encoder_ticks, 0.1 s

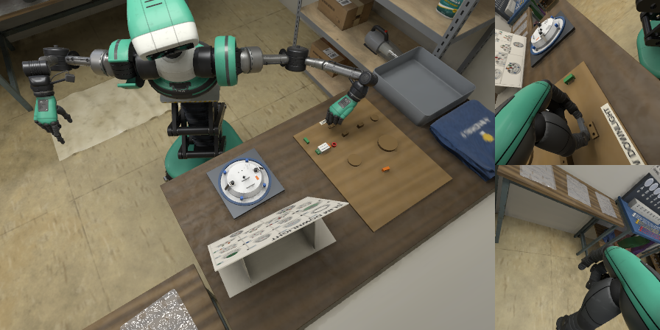R joints 122 105 -69 129 -85 87 -155, 398 -382 1013, 0 0 -100, 100 1 0, 55, tips 15 -1 125, 15 94 125, 6 43 74, -10 40 66, -22 39 60. L joints -38 65 78 72 108 -110 -92, 263 643 853, 1 0 -100, -50 87 0, 9, tips 15 -29 125, 15 -64 125, 7 -43 66, -10 -41 59, -21 -41 54. Torso joints 133. Base. Camera 1056 301 1870, -50 -2 -87, 1 100 -3
3439,3245,1263,3521,1079,3038,282,55,15,-1,125,15,94,125,6,43,74,-10,40,66,-22,39,60,1614,2785,2937,2870,3272,796,996,9,15,-29,125,15,-64,125,7,-43,66,-10,-41,59,-21,-41,54,133,0,0,2048

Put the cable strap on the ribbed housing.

3440,3244,1265,3519,1081,3041,281,54,15,-1,125,15,94,126,6,43,75,-10,40,67,-21,39,60,1590,2791,2987,2936,3304,789,1079,0,16,-38,123,16,-57,124,7,-44,64,-10,-42,57,-21,-41,53,132,0,0,2048
